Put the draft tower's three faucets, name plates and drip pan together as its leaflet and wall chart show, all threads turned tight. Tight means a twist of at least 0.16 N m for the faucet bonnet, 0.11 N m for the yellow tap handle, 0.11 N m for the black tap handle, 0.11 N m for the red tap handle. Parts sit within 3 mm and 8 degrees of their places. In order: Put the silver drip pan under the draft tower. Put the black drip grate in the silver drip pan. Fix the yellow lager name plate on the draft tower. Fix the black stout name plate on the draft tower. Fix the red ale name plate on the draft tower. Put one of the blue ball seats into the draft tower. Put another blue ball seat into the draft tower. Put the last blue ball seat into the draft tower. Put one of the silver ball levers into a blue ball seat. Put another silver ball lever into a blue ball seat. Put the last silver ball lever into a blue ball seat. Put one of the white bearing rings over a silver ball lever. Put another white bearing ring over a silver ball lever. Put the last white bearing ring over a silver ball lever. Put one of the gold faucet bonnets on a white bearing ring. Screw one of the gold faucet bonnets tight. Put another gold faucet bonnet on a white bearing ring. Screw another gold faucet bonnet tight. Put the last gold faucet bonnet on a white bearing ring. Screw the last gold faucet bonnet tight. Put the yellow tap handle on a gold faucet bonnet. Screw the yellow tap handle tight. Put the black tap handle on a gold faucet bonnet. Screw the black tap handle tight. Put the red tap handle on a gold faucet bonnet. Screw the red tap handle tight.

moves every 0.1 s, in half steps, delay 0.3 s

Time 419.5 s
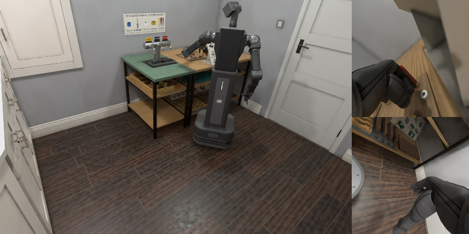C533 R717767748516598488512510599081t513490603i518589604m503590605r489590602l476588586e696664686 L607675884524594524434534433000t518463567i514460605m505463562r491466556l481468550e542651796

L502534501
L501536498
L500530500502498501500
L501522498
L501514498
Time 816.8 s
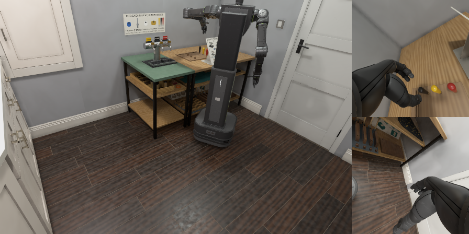C533 R723715742514598486528510596081t513490603i518589604m503590605r489590602l476588586e692611685 L597618899500600500455500410040t513487604i520434605m505434605r491466556l482467550e539561822

L516596524502460501500
L516600524502456501500
L515596521502454501500
L514588519502454501500
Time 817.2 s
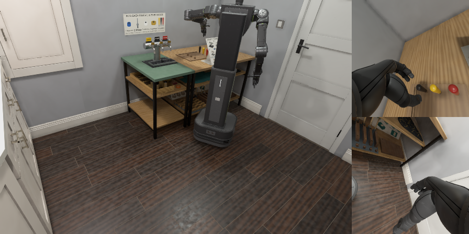C533 R723715742514598486528510596081t513490603i518589604m503590605r489590602l476588586e692611685 L599628902500600499471499404040t513487604i520434605m505434605r491466556l482467550e542565825

L513576516502454501500
L512566514502454501500
L509554510502456501500
L508542508502460501500
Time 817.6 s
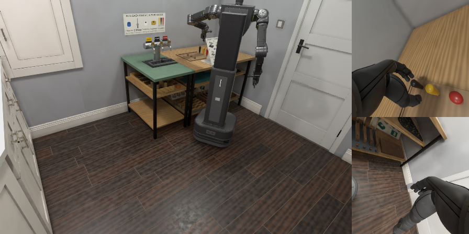C533 R723715742514598486528510596081t513490603i518589604m503590605r489590602l476588586e692611685 L601644906500600499496499400040t513487604i520434605m505434605r491466556l482467550e551575829

L505532504502466501500
L504522502502470501500
L503516499501476503500e525510508
L503512499501482503500
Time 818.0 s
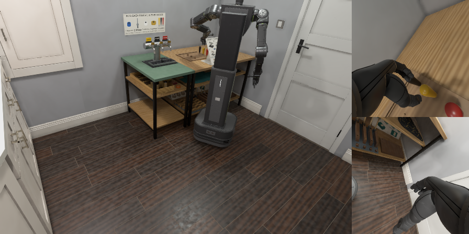C533 R723715742514598486528510596081t513490603i518589604m503590605r489590602l476588586e692611685 L603654908501600500521500402040t513487604i520434605m505434605r491466556l482467550e560583831

L503508499500488500500
L501502498500494500500
hold
hold
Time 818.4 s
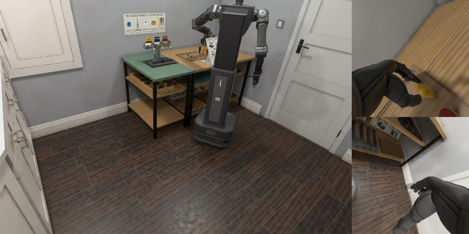C533 R723715742514598486528510596081t513490603i518589604m503590605r489590602l476588586e692611685 L603657909500600500534500406040t513487604i520434605m505434605r491466556l482467550e564585832

L501498498
hold
L501508498
L501522498
L501536498
L501542498
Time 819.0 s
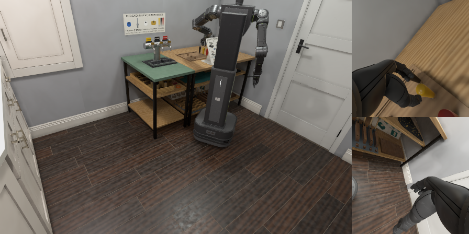C533 R723715742514598486528510596081t513490603i518589604m503590605r489590602l476588586e692611685 L603657909500600500536500407040t513487604i520434605m505434605r491466556l482467550e565586833

L501542498
L501534498
L499524497
L501514498
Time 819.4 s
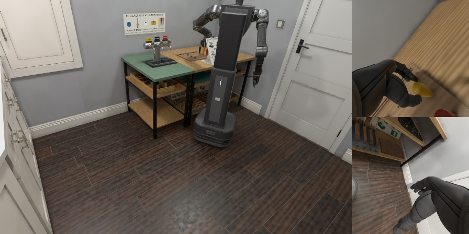C533 R723715742514598486528510596081t513490603i518589604m503590605r489590602l476588586e692611685 L603662909500600500536500407040t513487604i520434605m505434605r491466556l482467550e568588832

hold
L501502498
hold
hold
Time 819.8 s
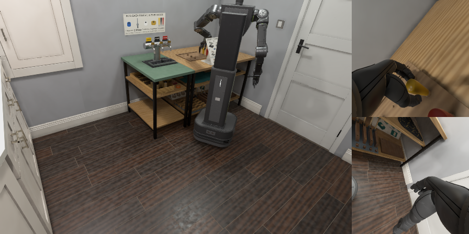C533 R723715742514598486528510596081t513490603i518589604m503590605r489590602l476588586e692611685 L603667909500600500536500407040t513487604i520434605m505434605r491466556l482467550e570590832

hold
Lt500495500i500505500m500505500
hold
hold
Lt500496500i500504500m500504500
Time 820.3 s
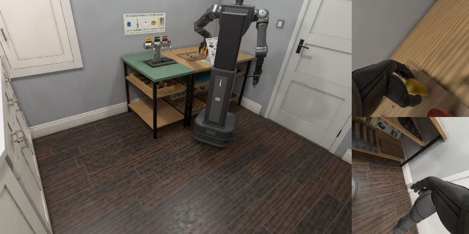C533 R723715742514598486528510596081t513490603i518589604m503590605r489590602l476588586e692611685 L603668909500600500536500407038t513486604i520435605m505435605r491466556l482467550e571591832

Li500504500m500504500
Lt500497500i500504500m500504500
Lt500497500i500504500m500504500
Lt500501500i500504500m500505500
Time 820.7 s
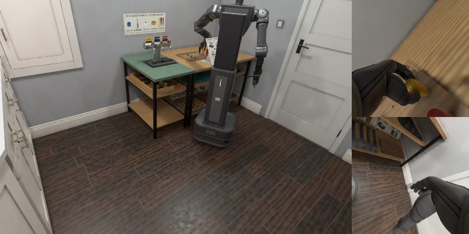C533 R723715742514598486528510596081t513490603i518589604m503590605r489590602l476588586e692611685 L603668909500600500536500407028t513481604i520440605m505440605r491466556l482467550e571591832

Lt500497500i500501500m500501500
Lt501488497i499504499m500504498r500500498l501500498
Lt502478494i499507498m500507497
Lt502478493i499510497m500509496r500500497
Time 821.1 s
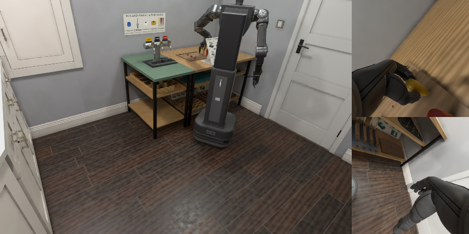C533 R723715742514598486528510596081t513490603i518589604m503590605r489590602l476588586e692611685 L603668909500600500536500407025t513482604i520444605m505444605r491466556l482467550e571591832

Lt501478493i499512496m499511496l501500498
Lr500500498
Li498511497r500500498l500500498
Lr500500498l500500498
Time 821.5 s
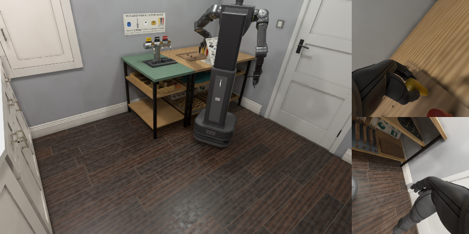C533 R723715742514598486528510596081t513490603i518589604m503590605r489590602l476588586e692611685 L603668909500600500536500407022t513478604i520444605m505444605r492466553l483467548e571591832

hold
Lr500500498l500500498
L499496497
L499490497
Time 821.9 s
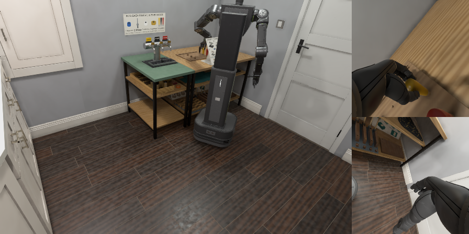C533 R723715742514598486528510596081t513490603i518589604m503590605r489590602l476588586e692611685 L603668909500600500536500407021t513478604i520444605m504444605r492466551l482467546e571591832

L499480497r500499498l500499499
L499472497
L499464497
L501460498
L501464498
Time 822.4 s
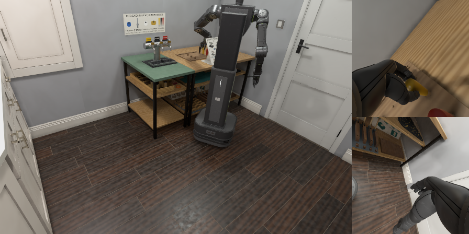C533 R723715742514598486528510596081t513490603i518589604m503590605r489590602l476588586e692611685 L603666909500600500536500407021t513478604i520444605m504444605r492466549l482467544e569590832

hold
hold
hold
hold
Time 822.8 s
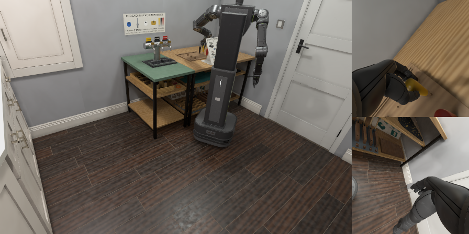C533 R723715742514598486528510596081t513490603i518589604m503590605r489590602l476588586e692611685 L603661909500600500536500407021t513478604i520444605m504444605r492466548l482466544e567588832

L502474496504508500500
L505448493508514501500
L508416492514522502500e451460497
L511398489516526503500
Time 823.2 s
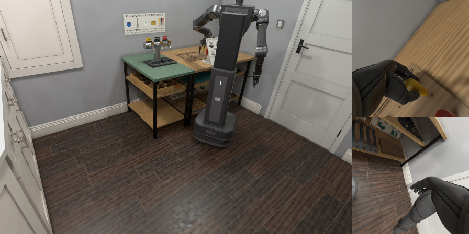C533 R723715742514598486528510596081t513490603i518589604m503590605r489590602l476588586e692611685 L603660909500600500536500407021t513478604i520444605m504444605r492466548l482466544e567588832

L514382488518532503500
L514374488520534504500
L514370488520534504500
L514370487521534502500
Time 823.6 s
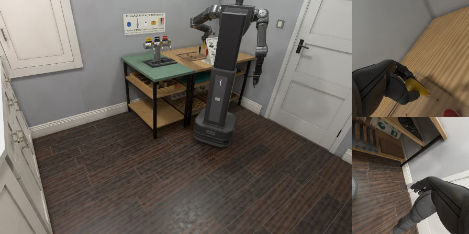C533 R723715742514598486528510596081t513490603i518589604m503590605r490590602l476588586e692611685 L604646908499600508524508403021t513478604i520444605m504444605r492466548l482466544e560582831

L514374488521534502500
L512380488521532502500
L511392489518530503500
L510402491516526503500e474456489
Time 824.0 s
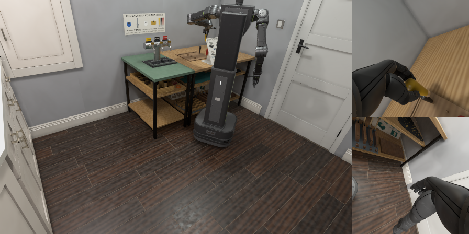C533 R723715742514598486528510596081t513490603i518589604m503590605r489590602l476588586e692611685 L607622907500598522501522402021t513478604i520444605m504444605r492466548l482466544e548571828

L510420491512522503500
L508434492510518502500
L505456493506512500500
hold
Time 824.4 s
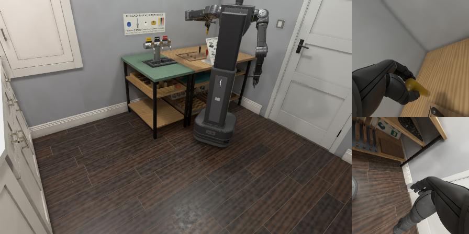C533 R723715742514598486528510596081t513490603i518589604m503590605r489590602l476588586e692611685 L609607906502595531487531406021t513478604i520444605m504444605r492466548l482466544e544566826

hold
hold
hold
B497501504
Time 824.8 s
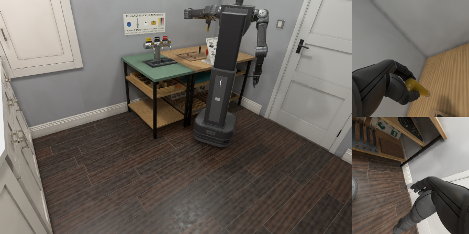C533 R723715742514598486528510596081t513490603i518589604m503590605r489590602l476588586e692611685 L609600905504594534481534408021t513478604i520444605m504444605r492466548l482466544e542562825

B486504516
B472508533
B459511549
Li498511496m501511496r500499499l500499499 B450514560
B445515565
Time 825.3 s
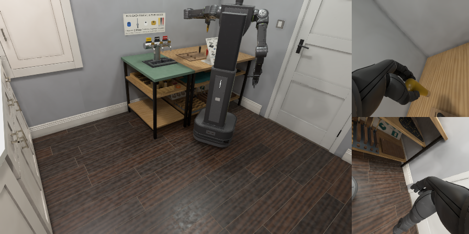C533 R722715743514598486526510596081t513490603i518589604m503590605r489590602l476588586e691611684 L606601904503594533482533407021t513478604i520444605m504444605r492466548l482466544e538562821

B445514565
B450513560
B459511549
B472508534
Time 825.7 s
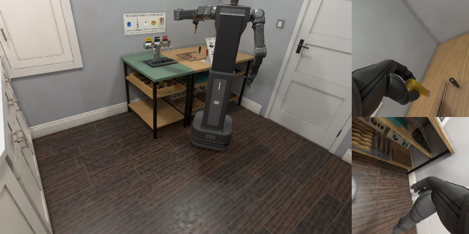C533 R706715739517598489509510599081t513490603i518589604m503590605r489590602l476588586e686611676 L564600878498594534498534406021t513479604i520445605m506444605r492465547l482465543e512562786

B487504516
B496506510
B497516519
B495530535
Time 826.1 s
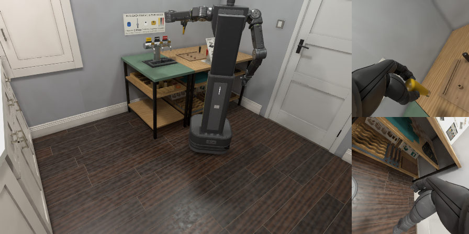C533 R694714734518598492495509599081t513490603i518589604m503590605r490590602l476588586e683611670 L533599850493594534512534407022t513479604i520445605m506444605r492465547l482465543e496562753

B492541548
B489549558
B487553563
B488552563
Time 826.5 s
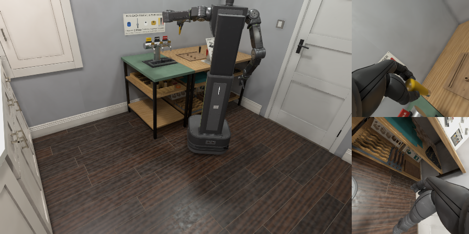C533 R683716740518598492486510599081t513490603i518589604m503590605r489590602l476588586e674611674 L514600843489594532519534408022t513479604i520445605m506444605r492465547l482465543e479562737

Lt503478493r499499500 B489547557
B491539547
B494528534
B497515519
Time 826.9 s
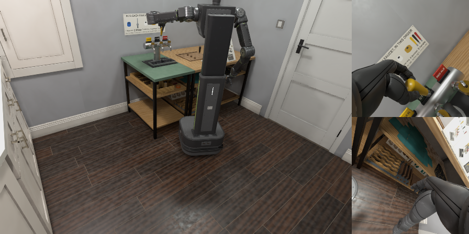C533 R654714745520598496471510595081t513490603i518589604m503590605r489590602l476588586e660611680 L469600819485594530534534412022t513479604i520445605m506444605r492465547l482465543e458562715

hold
hold
hold
hold
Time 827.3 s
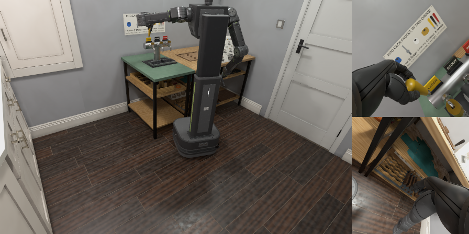C533 R636714747520598498461510591081t513490603i518589604m503590605r490590602l476588586e649611683 L445600801482594529543534417022t513479604i520445605m506445605r491464547l482465543e444562696

hold
hold
hold
hold
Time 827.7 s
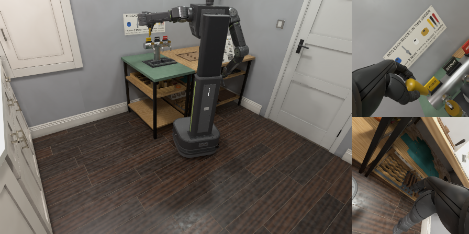C533 R637715748520598498461510591081t513490603i518589604m503590605r489590602l476588586e649611683 L446600802481594528543534416022t513479604i520445605m506445605r491464547l482465543e444562696

hold
L505498502495498496500
L507500505488494490500
L512502510480490483500
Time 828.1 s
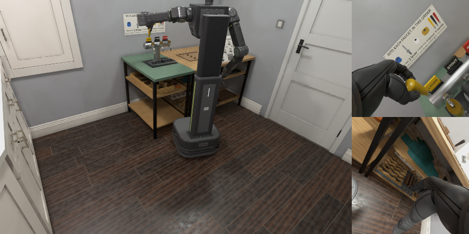C533 R637715747520598498461510591081t513490603i518589604m503590605r489590602l476588586e649611683 L445600801482594528543534416022t513479604i520445605m506445605r491464547l482465543e444562696

L514504513476488481500
L515504512475490479500
L514504509478490480500
L510504506482492483500
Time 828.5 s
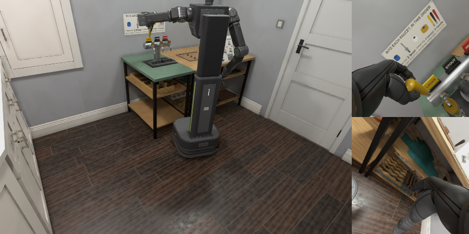C533 R637715747520598498461510591081t513490603i518589604m503590605r490590602l476588586e649611683 L446600802485596523547527416022t513479604i520445605m506445605r491464547l481465543e445563699

L506504503484492486500
L506508503488494490500
L508510503
L507510501
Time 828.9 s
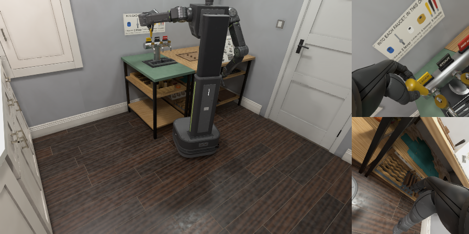C533 R637715748520598498461510591081t513490603i518589604m503590605r489590602l476588586e649611683 L448602804496600509555510417022t514479604i520445605m506445605r491464547l481465543e446564706

hold
hold
hold
L512502496495500503500
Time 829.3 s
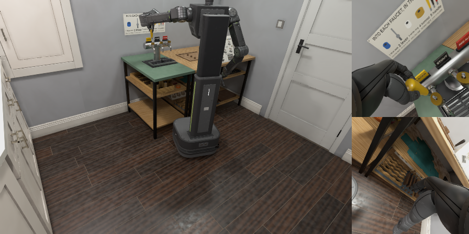C533 R637715748520598498461510591081t513490603i518589604m503590605r489590602l476588586e649611683 L449604804501600504557503418022t514479604i520445605m506445605r491464547l481465543e447565709

L521504493489500506500
L524506494
L518506495
L509506495
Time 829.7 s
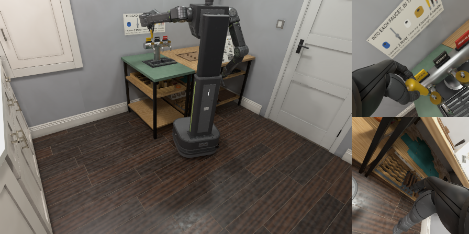C533 R637715747520598498461510591081t513490603i518589604m503590605r489590602l476588586e649611683 L451604804499600501557501418022t514479604i520445605m506445605r491464547l481465543e447565710

L503504496
L501504497
L502504499
L504506498i499510497
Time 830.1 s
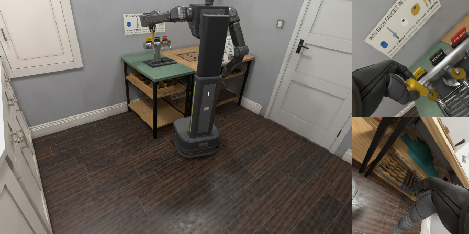C533 R637715748520598498461510591081t513490603i518589604m503590605r489590602l476588586e649611683 L453606803498600499557500418022t514479604i520445605m506445605r491464547l481465543e447565711

L504506498
hold
hold
hold
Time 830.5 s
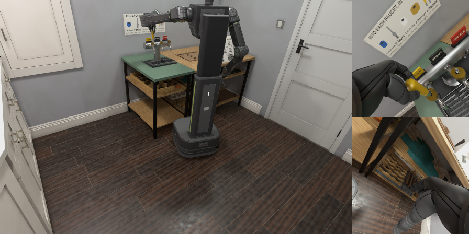C533 R637715748520598498461510591081t513490603i518589604m503590605r489590602l476588586e649611683 L453607803498600499557500418021t514479604i520445605m506445605r491464547l481465543e448566711

L499500498500494500500
L499500498499488498500
L499502498501486497500
L500502500502484499500
L499502498502484499500e501496506
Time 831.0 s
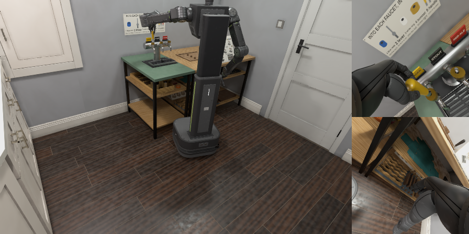C533 R637715748520598498461510591081t513490603i518589604m503590605r489590602l476588586e649611683 L453607803498600499558500418021t514479604i521445605m506445605r491464547l481465543e448566711

L501502497502492499500
L501498497501536497500
L504498498499586498500
L503498496500622500500
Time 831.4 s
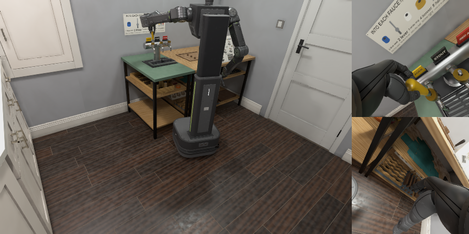C533 R637715748520598498461510591081t513490603i518589604m503590605r489590602l476588586e649611683 L452608803499600499565500424021t514479604i521445605m506445605r491464547l481465543e448566712

L501498497502636499500
L499498498504640498500
L498496501504642498500
L501498502504644498500e519506567
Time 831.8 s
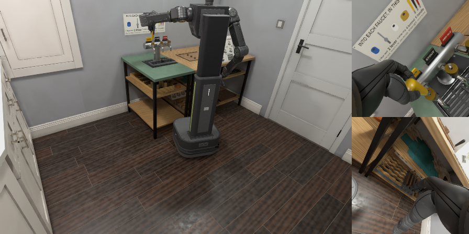C533 R637715747520598498461510591081t513490603i518589604m503590605r489590602l476588586e649611683 L452608803500600498533498406021t514479604i520445605m506445605r491464547l481465543e447564708

L503498501504638495500t500478493m499510496
L504496500504598495500e524496571
L504496500503554496500
hold
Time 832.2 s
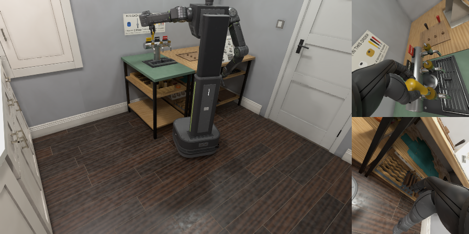C533 R637715747520598498461510591081t513490603i518589604m503590605r489590602l476588586e649611683 L452609803499600498454498411021t515479604i520445605m506445605r491464547l481465543e447565711

hold
hold
hold
Lt499488497i499505499m500505498
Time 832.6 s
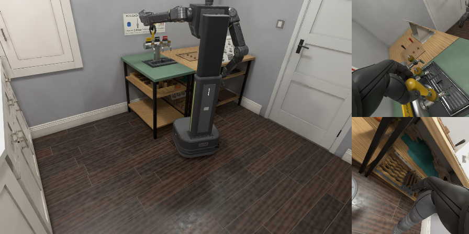C533 R637715748520598498461510591081t513490603i518589604m503590605r489590602l476588586e649611683 L452608803500600500421500439021t514479604i520445605m505445605r491464547l481465543e450564720

Lt501500500i500501500m500501500
Lt500501500i500499500m500499500
Lt500501500i500498500m500498500
Lt500501500i500498500m500498500
Lt500502500i500497500m500497500
Lt499505500i500494500m500494500r500500501l500501503
Lm500494500r500502505
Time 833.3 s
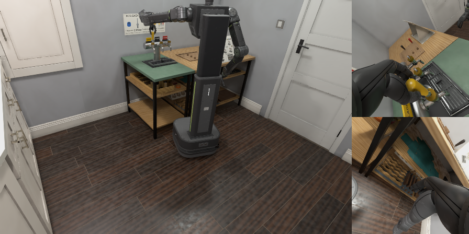C533 R637715747520598498461510591081t513490603i518589604m503590605r489590602l476588586e649611683 L452608803500600500421500439026t515481605i521442605m505443605r491464547l481465543e451564720

Lt498503500r500501504l501501505
Li499499500
L502498499500474500500t499500500r501501503l500500502
L501498497501430502500l500500501
